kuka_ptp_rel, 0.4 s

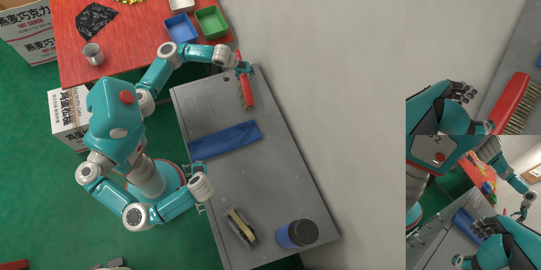R joints 102 16 -76 72 124 -90 -64, 345 21 940, 0 1 -100, -57 82 1, 40, tips 10 6 82, 14 56 83, 3 56 83, -8 56 80, -18 55 73. L joints 99 98 -76 90 75 -63 21, 329 458 929, 11 5 -99, -89 -45 -12, 40, tips 10 -6 82, 14 -56 83, 3 -56 83, -8 -56 80, -18 -58 72. Torso joints 252. Camera 523 -181 1908, -22 33 -92, 89 46 -5

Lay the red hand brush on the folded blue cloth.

R: GRIP(40.7)
L: PTP_REL {A1 -0.72, A2 0.74, A3 0.65, A4 -1.73, A5 -4.86, A6 -0.82, A7 5.98}
L: GRIP(40.3)
